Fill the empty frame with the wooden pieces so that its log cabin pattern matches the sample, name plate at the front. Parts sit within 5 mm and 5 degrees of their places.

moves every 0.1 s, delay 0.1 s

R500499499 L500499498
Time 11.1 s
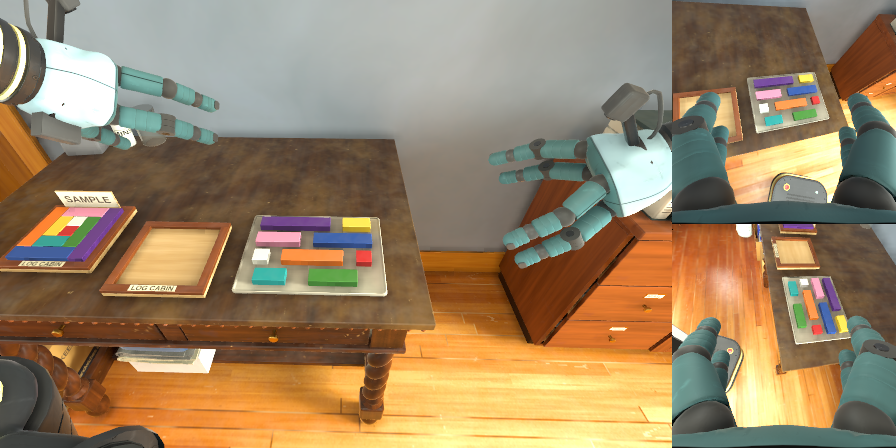C542 R550559324423560522518486598112t519434631i519566631m481566631r481434631e605569250 L446542340531566568595481475112t519566631i519434631m481434631r481566631e381538252

B503501505
B509503517
R500500499 L500500500 B518506534
B527508549
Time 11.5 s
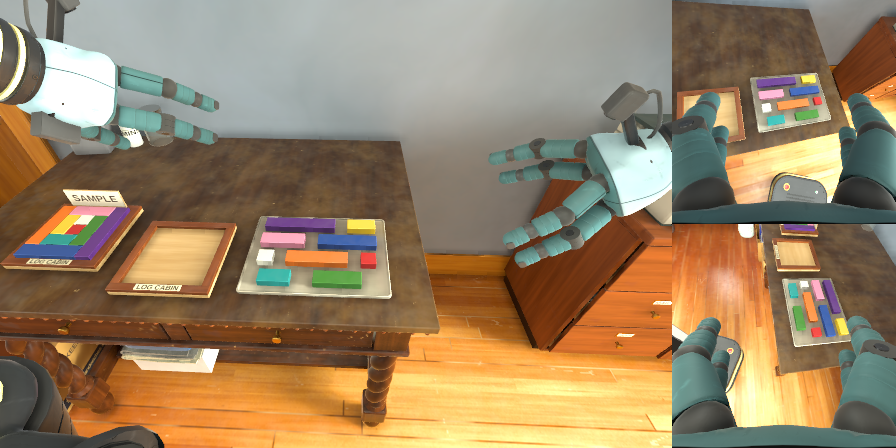C542 R549558326423560521516486598112t519434631i519566631m481566631r481434631e605569251 L444541340530566569595481476112t519566631i519434631m481434631r481566631e381538253

B534511562
B537513570
L500500500 B539514573
B538514571
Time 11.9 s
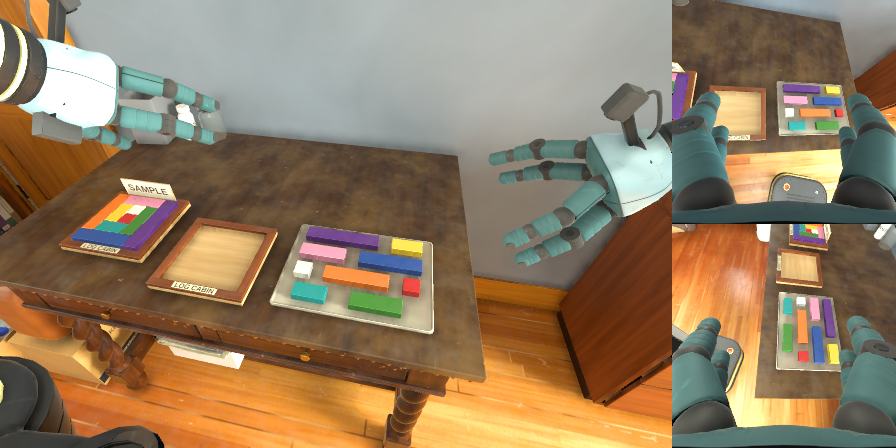C542 R547562331423560520515487598112t519434631i519566631m481566631r481434631e604572253 L442545345530566569595481477112t519566631i519434631m481434631r481566631e380541256

B535512565
R500499498 B529510555
B521507540
B512504523
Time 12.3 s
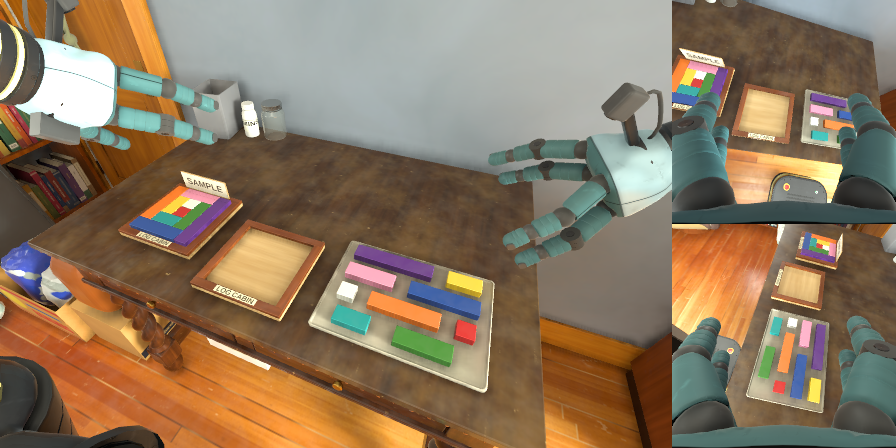C543 R553561323424561523518487597112t519434631i519566631m481566631r481434631e608571248 L449544340532566568595480474112t519566631i519434631m481434631r481566631e383540251

hold
hold
hold
hold
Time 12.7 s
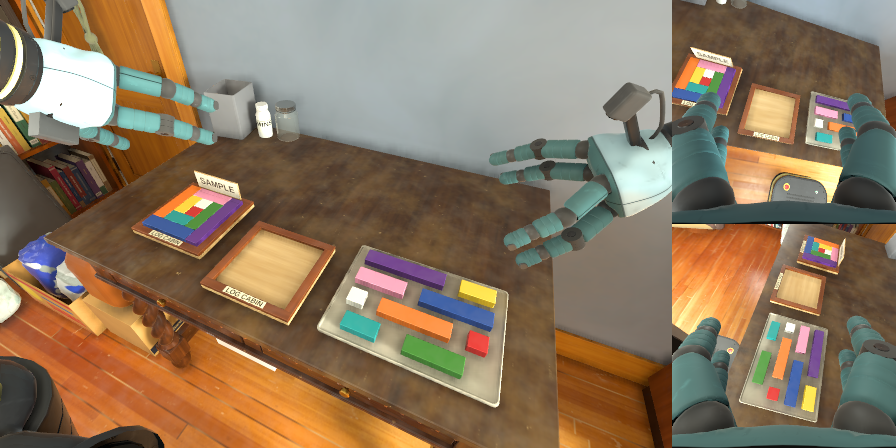C543 R553560322424560523518486597112t519434631i519566631m481566631r481434631e608571248 L449544339532566568595481474112t519566631i519434631m481434631r481566631e383540252

hold
hold
hold
hold
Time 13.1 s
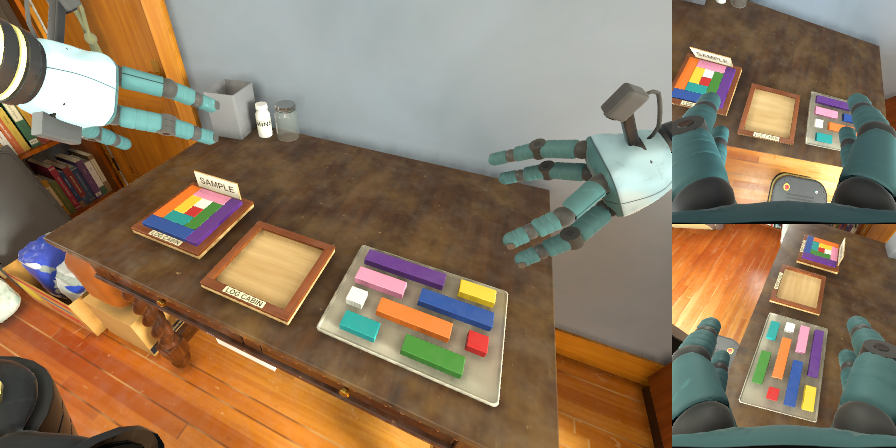C543 R553561323424561523518487597112t519434631i519566631m481566631r481434631e608571249 L449544340532566568595480474112t519566631i519434631m481434631r481566631e383540252

hold
hold
hold
R510499499500502500500 L500499499t500489500i500511500m500511500r500489500
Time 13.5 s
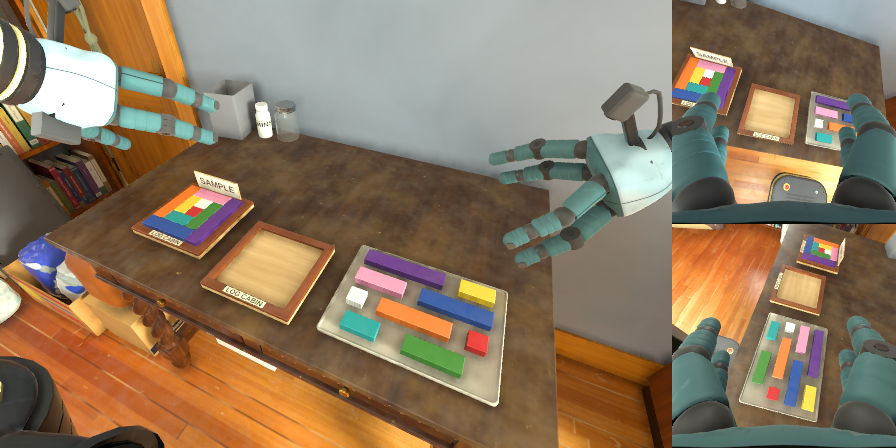C542 R553561323424560523518487597112t519434631i519566631m481566631r481434631e608571249 L449544340532566568595481474112t519566631i519434631m481434631r481566631e383540253

R522499498500505500500 L500498498t500488500i500512500m500512500r500488500
R538499496500509500500 Lt500489500i500511500m500511500r500489500
R550500495500512500500 Lt500489500i500511500m500511500r500489500
R558500493500514500500 Lt500489500i500511500m500511500r500489500
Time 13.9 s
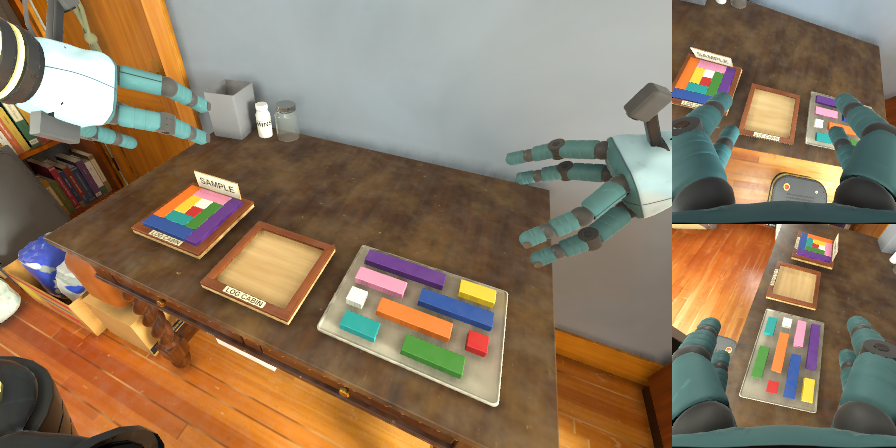C542 R560561323425561527524487596112t519434631i519566631m481566631r481434631e610571247 L449544340532566568595480474092t519553631i519446631m481446631r481554631e384540252

R561500491500515500500 Lt500489500i500511500m500511500r500489500
R562499488500516500500 Lt500489500i500511500m500511500r500489500
R561499485500516500500 Lt500489500i500511500m500511500r500489500
R561500483500516500500 Lt500489500i500511500m500511500r500489500
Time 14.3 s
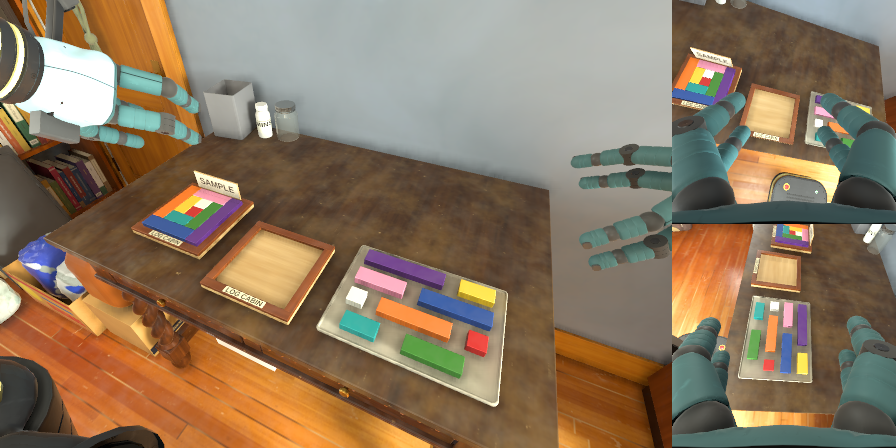C542 R578561321430560538539487591112t519434631i519566631m481566631r481434631e615571238 L449544340532566568595480474065t519539631i519458632m481458632r481542632e383540253

R560500481500516499500 Lt500495500i500510500m500510500r500490500
R559500478500515499500 L500499499t500496500i500505500m500505500r500495500
R558499476500515499500 Lt500496499i500505499m500505499r500495499
R557499473500515500500 Lt500489498i500514497m500514497r500486497
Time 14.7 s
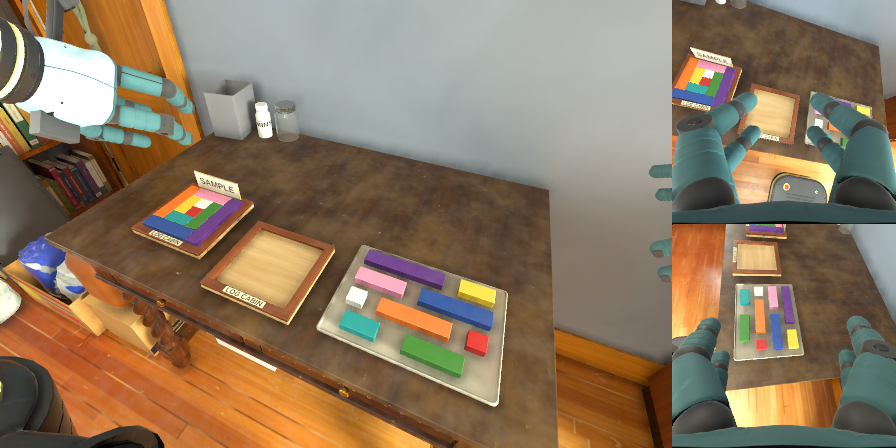C542 R597561316437560549553487584112t519434631i519566631m481566631r481434631e620571228 L449544340532566568595480474047t519531631i519468632m481468632r481532632e383540253

R555499472500515500500 Lt500500499i500501500m500501500r500499500
R548500474500514500500 Lt500503500
R538499477500511499500 Lt500505501
R524500484500507499500
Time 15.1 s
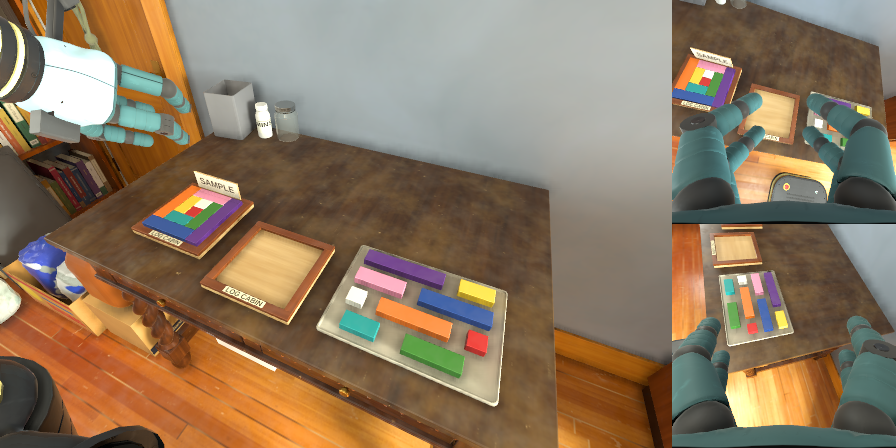C542 R611561309444560558564487576112t519434631i519566631m481566631r481434631e622570217 L449544340532566568595481474040t519528630i519473631m481473631r481527631e383540253

Li500499500m500499500r500501500
hold
R501499499
hold
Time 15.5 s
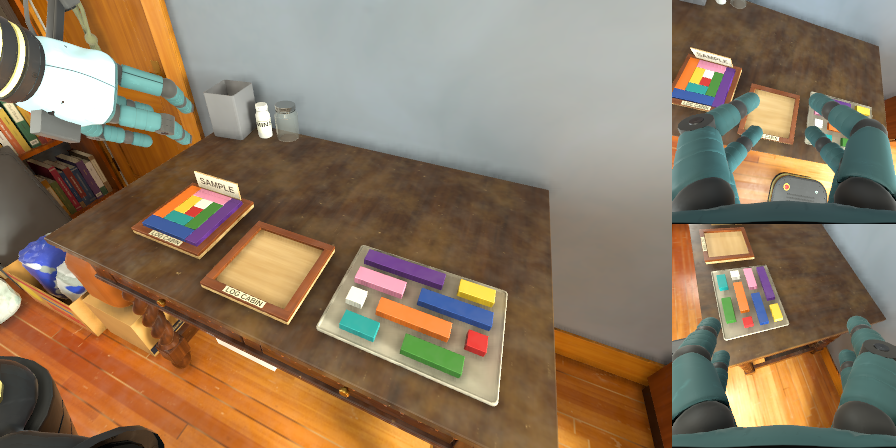C542 R618561306449560561568486572112t519434631i519566631m481566631r481434631e623569212 L449544341532566568595481474044t519530631i519470631m481470631r481530631e383540253

hold
hold
hold
R499499498 L499499498
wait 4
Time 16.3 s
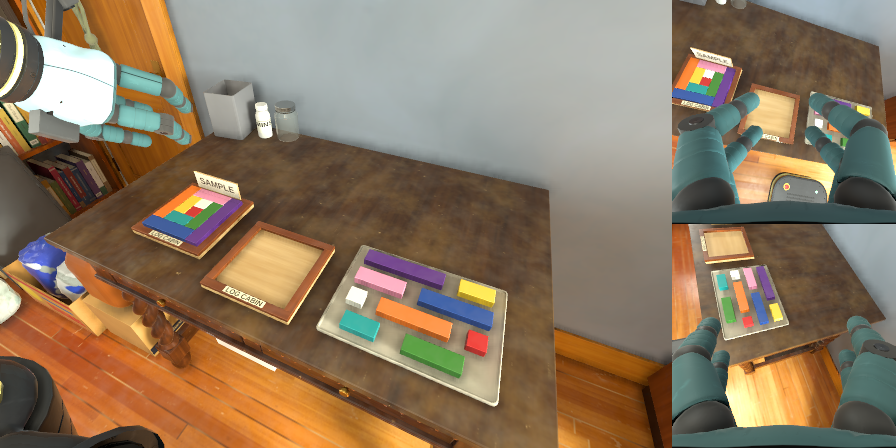C542 R618561305449560561568486572112t519434631i519566631m481566631r481434631e623569212 L449543340532566568595481474044t519530631i519470631m481470631r481530631e383540253

hold
L500501500
L502503502500501501500
L505506506499502501500e499502515
L510510511498503502500e499503526
L515514517497504502500e499505536
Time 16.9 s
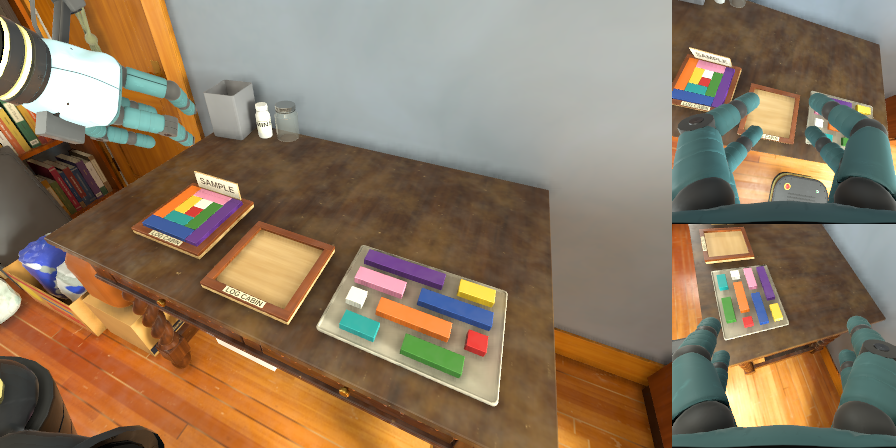C542 R618561305449560561568486572112t519434631i519566631m481566631r481434631e623569212 L450545341532566567595481473044t519530631i519470631m481470631r481530631e383540254

L521520522496505503500e501507546
L527525525496506504500e504511555
L534531528496507504500e508516562
L541538529495508504500e514521568
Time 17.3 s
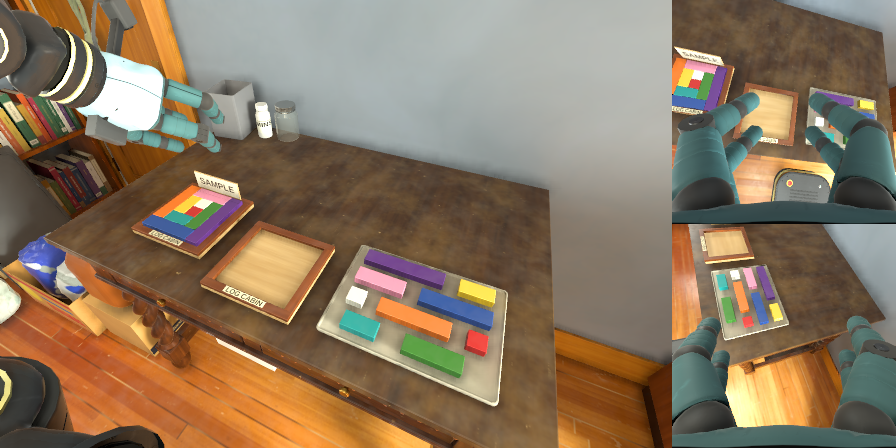C542 R618561306449560561569486572112t519434631i519566631m481566631r481434631e623569212 L455549347533570563594483470044t519530631i519470631m481470631r481530631e383542267

L549544529495508503500e521528572
L557551527494508503500
L566557523494508502500
L574563517494508502500
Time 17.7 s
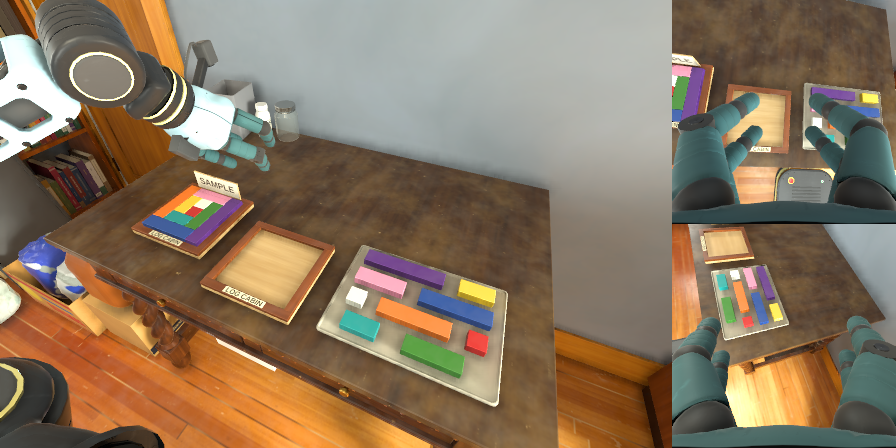C542 R618561305449561561569486572112t519434631i519566631m481566631r481434631e623569212 L471564357536575555591484462044t519530631i519470631m481470631r481530631e388549288

L580567510494508501500e556558562
L585570504496507501500e565565553
L588571499498505501500e574571542
L590570493500504501500e580574529
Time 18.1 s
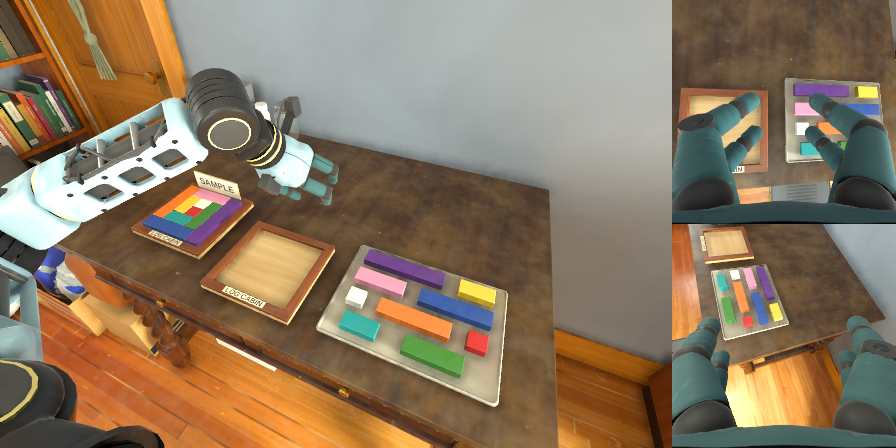C542 R618561305449561561569486572112t519434631i519566631m481566631r481434631e623569211 L495584361538579547588484456044t519530631i519470631m481470631r481530631e404565308

L590567485502502501500e585574514
L589564477504501501500e587572499
L586558471506500502500e587567486
L581551465508499502500e585561474
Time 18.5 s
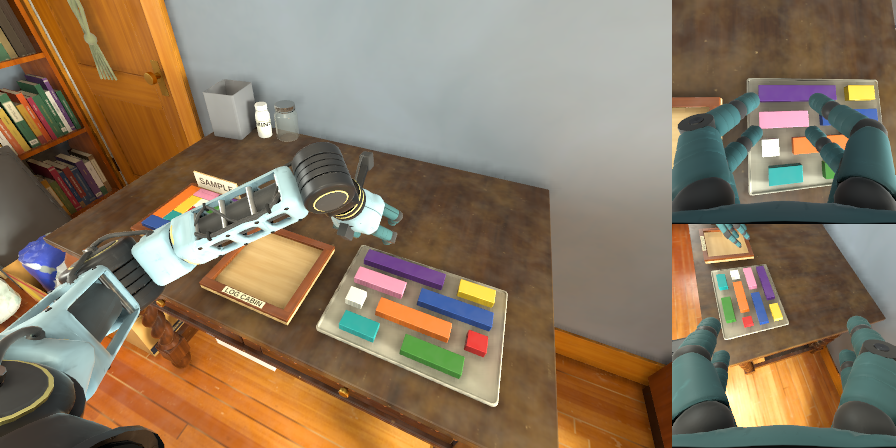C543 R618562308449561561569486571112t519434631i519566631m481566631r481434631e623570214 L522606361538580547587485453044t519530631i519470631m481470631r481530631e429588318

L576542460510498503500e581553464
L569532455511498503500e576545456
L563521452511497502500e570535452
L555512451510497502500e563527451
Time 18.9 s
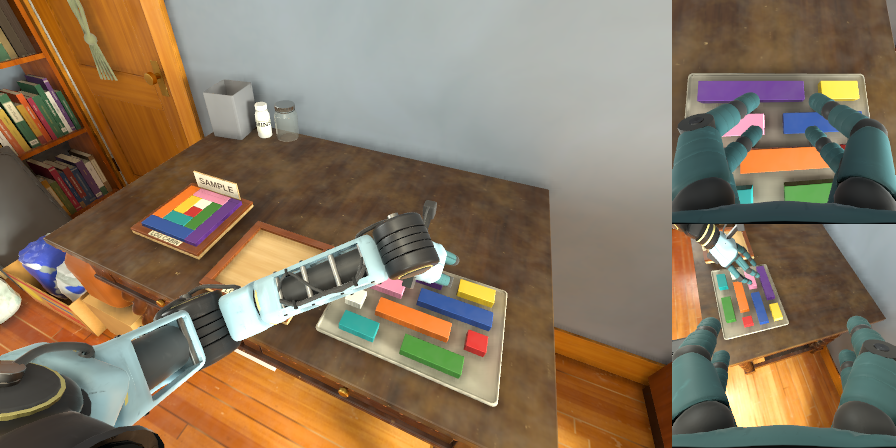C543 R618562308449561561569486571112t519434631i519566631m481566631r481434631e623570215 L542618351535577553588492454044t519530631i519470631m481470631r481530631e453605310

L547504453509497501500e555519452
L539498456508497501500e547513455
L532493462507497500500e539508460
L525492468506498500500e532504467
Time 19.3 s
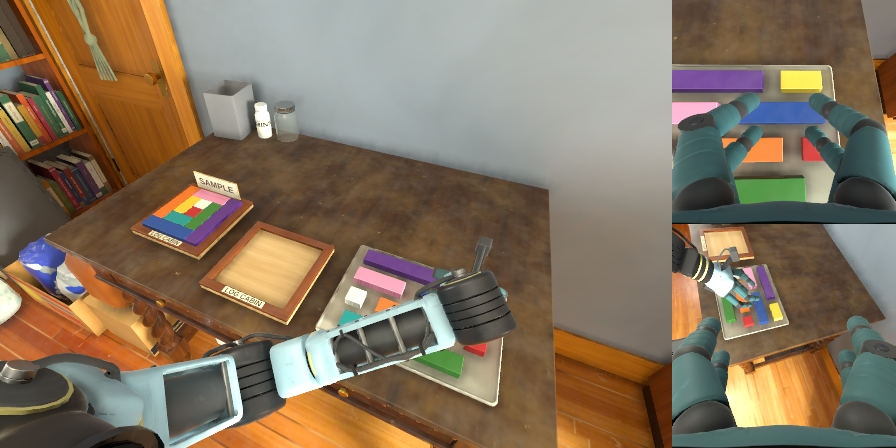C542 R617561305449560561568486572112t519434631i519566631m481566631r481434631e623569212 L559620333531572562590498457044t519530631i519470631m481470631r481530631e470611292

L518492475504498500500e524502475
L511493483e516500483
L506496490
L502497495501500499500
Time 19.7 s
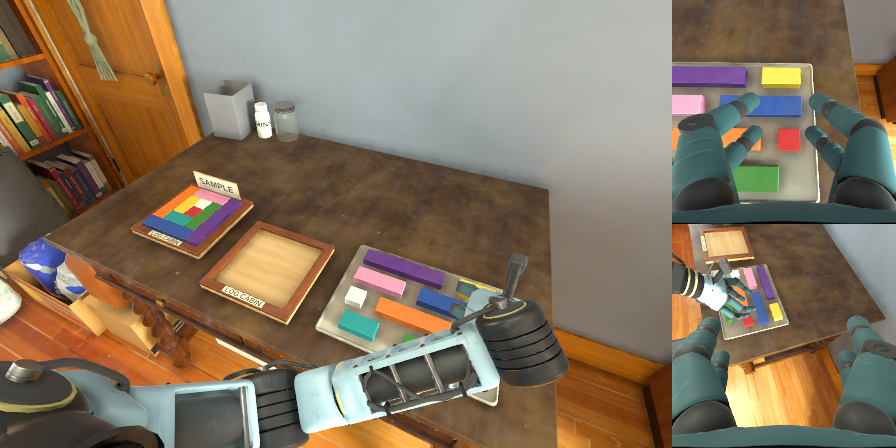C542 R617561305449560561568486572112t519434631i519566631m481566631r481434631e623569212 L565618326530569566591500458044t519530631i519470631m481470631r481530631e479612283

hold
hold
hold
hold
hold
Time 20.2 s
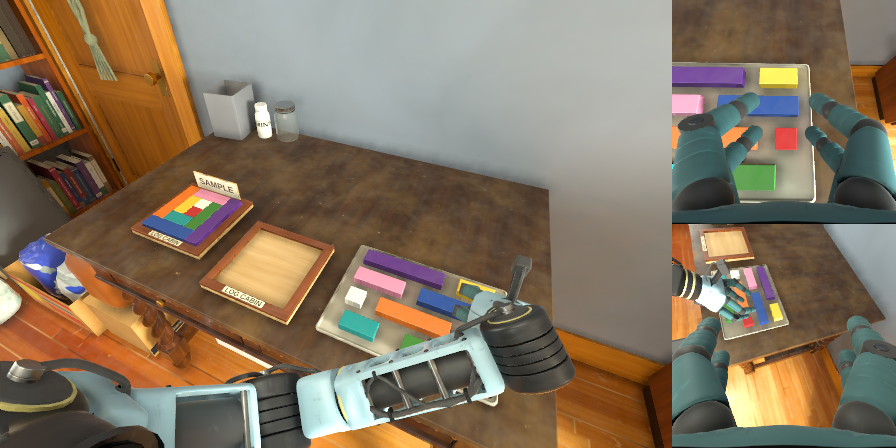C542 R617561305449560561568486572112t519434631i519566631m481566631r481434631e623569212 L565617325530569566591500458044t519530631i519470631m481470631r481530631e480612282

hold
L498499500
hold
hold
L498500500
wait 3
L500508500499500501500
L501518499498500501500
L502530499497501502500
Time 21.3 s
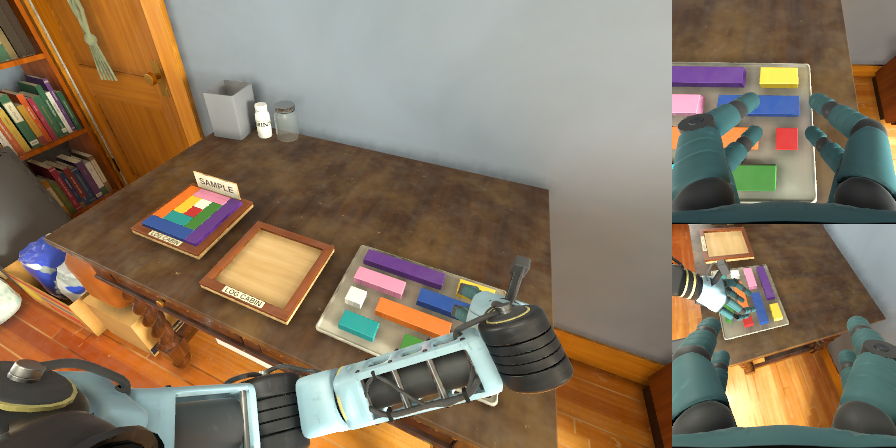C542 R617561305449560561568486572112t519434631i519566631m481566631r481434631e623569212 L565618325530569566591500458044t519530631i519470631m481470631r481530631e479613282

L502538499496501502500
L501540499
L500538499
L499533499e494504498
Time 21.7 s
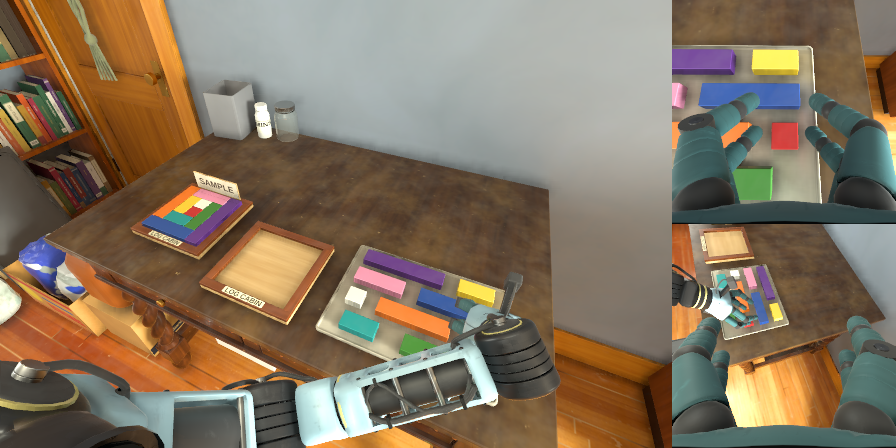C542 R617561305449560561568486572112t519434631i519566631m481566631r481434631e623569212 L566628325529572563591500458044t519530631i519470631m481470631r481530631e478614280

L499525499
L499516499
hold
hold
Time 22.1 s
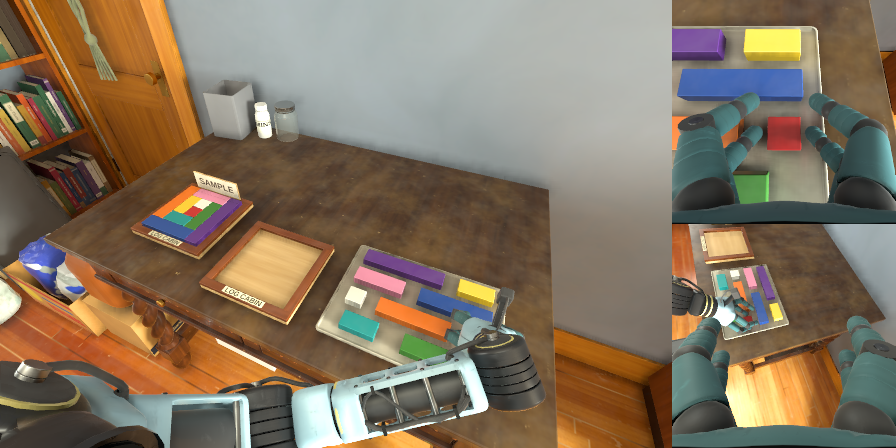C542 R617561305449560561568486572112t519434631i519566631m481566631r481434631e623569212 L566637325529572563591501457044t519530631i519470631m481470631r481530631e476615280

hold
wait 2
L499500500t500495500i500505500m500505500r500495500
L499500501
Lt500495500i500505500m500505500r500495500
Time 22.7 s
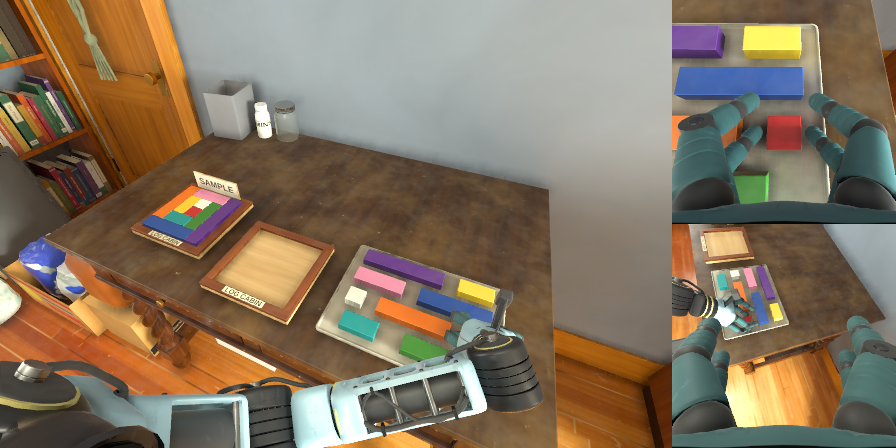C542 R617561305449560561568486572112t519434631i519566631m481566631r481434631e623569212 L566638325529572563590500457043t519529631i519471631m481471631r481529631e476615279

Lt500499500i500502500m500502500r500498500
Lt500491497i500514496m500514496r500486496
Lt500482494i500527490m500527490r500473490
Lt500476490i500535482m500536482r500464482
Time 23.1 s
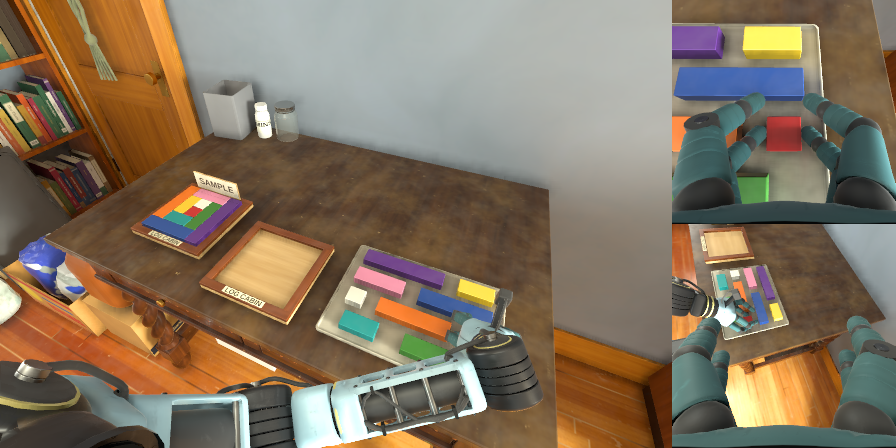C542 R617561305449560561568486572112t519434631i519566631m481566631r481434631e623569212 L566638325529572563590500457030t519523631i519477631m481476631r481524631e476615280

L499497500t500506503i500492503m500501501r500499501
L499488500
L497475500
L489461504t500505501
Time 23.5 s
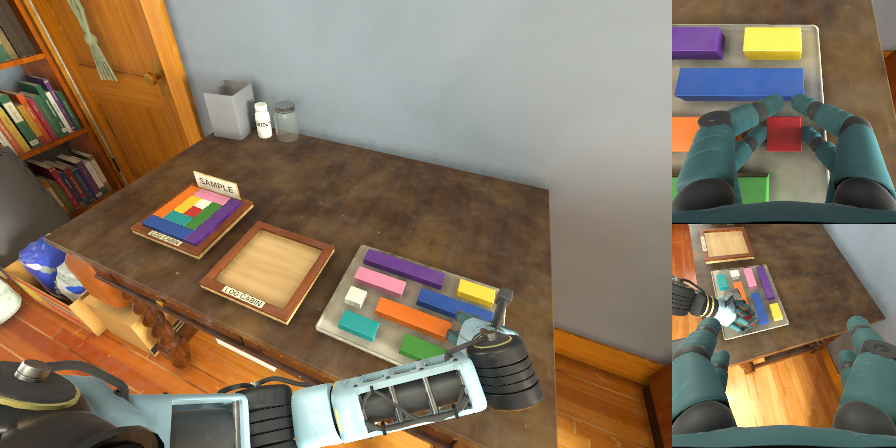C542 R617561305449560561568486572112t519434631i519566631m481566631r481434631e623569212 L566637325529572563590500457014t519518630i519487628m481476632r481524632e476615280

L478453509m500503499r500497499e496497512
L461459517e482502515
L447471523m500504499r500496499e468506515
L437485528m500504499r500496499e456509512
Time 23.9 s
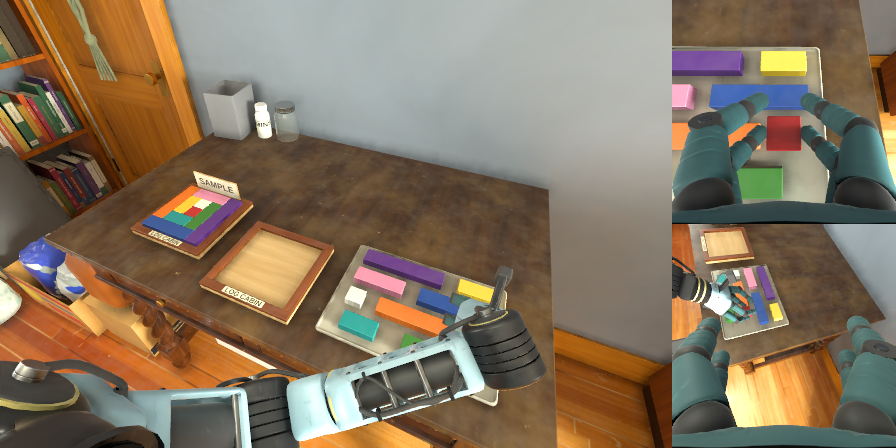C542 R617561305448560561568486572112t519434631i519566631m481566631r481434631e622569212 L563627327530572563590500457028t519523631i519478631m481476632r481525632e475615282

L432493531e449509510
L430497531m500504498r500495498e445508507
L429499531m500505498e444505506
L429499531500499501500e443502503
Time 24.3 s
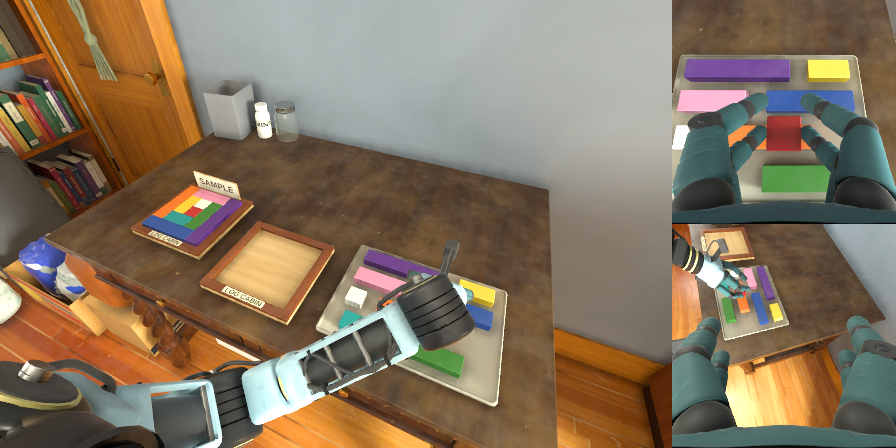C542 R617561305448560561568486572112t519434631i519566631m481566631r481434631e623569212 L543621336530572562590500457029t519523631i519478631m481476632r481524632e461618285

L429500532r500495499e443499502
L429500532m500506499e443496499
L429500531r500494499e444493497
L429499531e444491495
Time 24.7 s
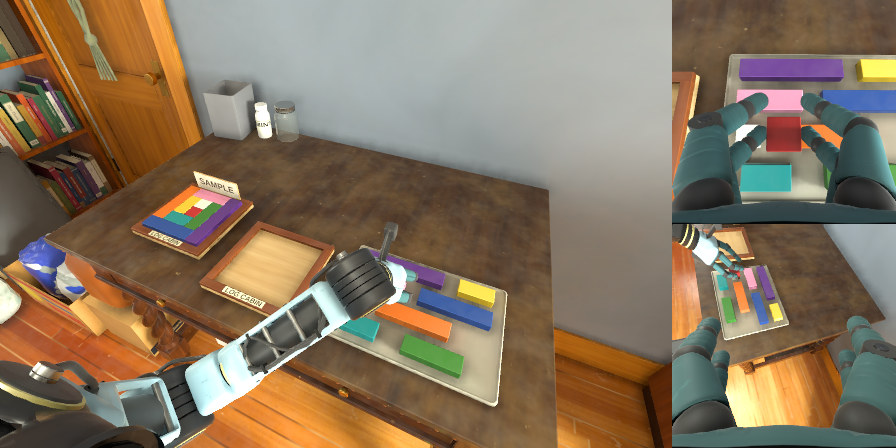C542 R617561305448560561568486572112t519434631i519566631m481566631r481434631e623569212 L522622346529573562591500457029t519523631i519478631m481476631r481524631e443618286

L429499531m500506499e446488494
L430499531r500493499e448485492
L430499531500499500500m500507499e451483491
L430498531
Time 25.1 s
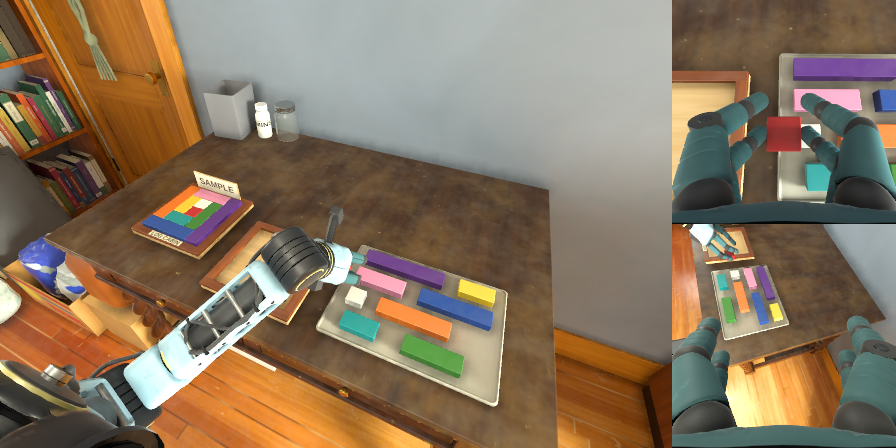C542 R618561305448560561568486572112t519434631i519566631m481566631r481434631e623569212 L501622355529573562591500458029t519523631i519478631m481476631r481524631e426615284

L430499531r500493498
L430501531m500508498
L433504530r500492498
L443513525
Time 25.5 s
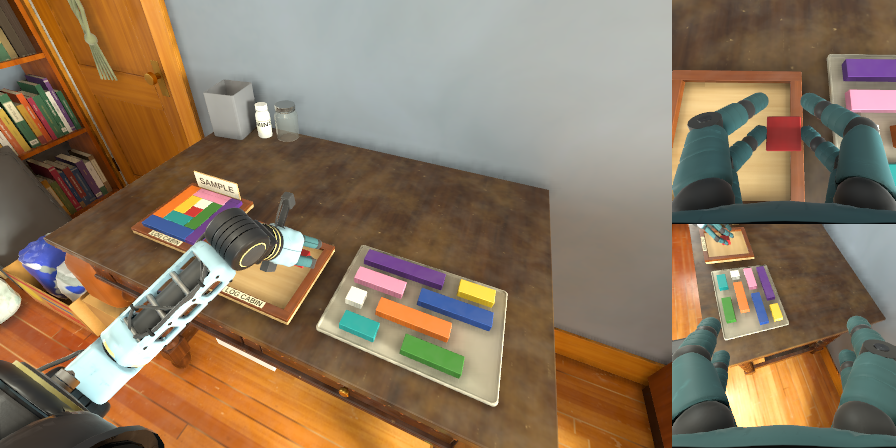C542 R618561305448560561568486572112t519434631i519566631m481566631r481434631e623569212 L480622365529573562591499458029t519523631i519478631m481476632r481524631e413610280

L457520518e484492488
L473519510m500509498r500492498
hold
L494505501r500491498
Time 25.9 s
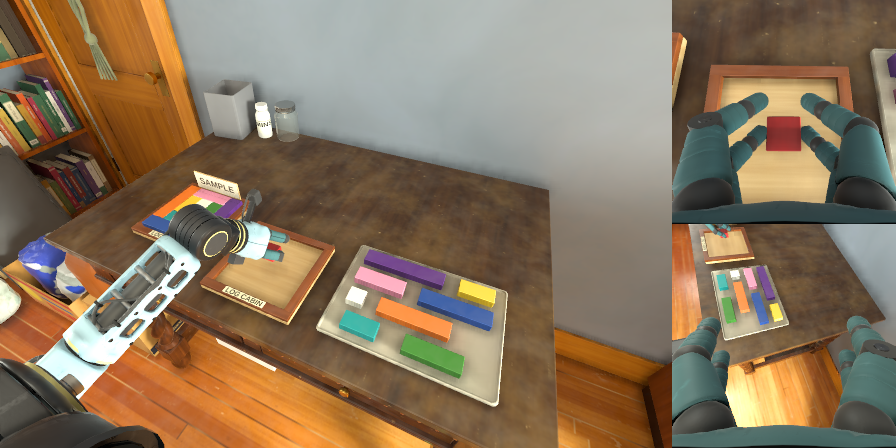C542 R618561305449560561568486572112t519434631i519566631m481566631r481434631e623569212 L466626371529573562591499458029t519523631i519478631m481476631r481524631e408607276

L498502500m500509497
hold
Lm500510497
Lr500490497
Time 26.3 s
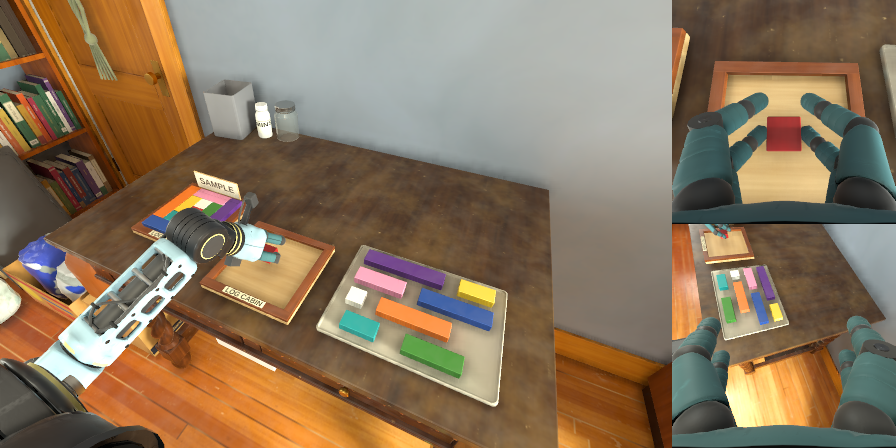C542 R618561305449560561568486572112t519434631i519566631m481566631r481434631e623569212 L464628372529573562591500458029t519523631i519478631m481476631r481524631e407606276

L500500499
L501505499501501500500
L502511499
L502516499m500510497
L501517499500501500500r500489497
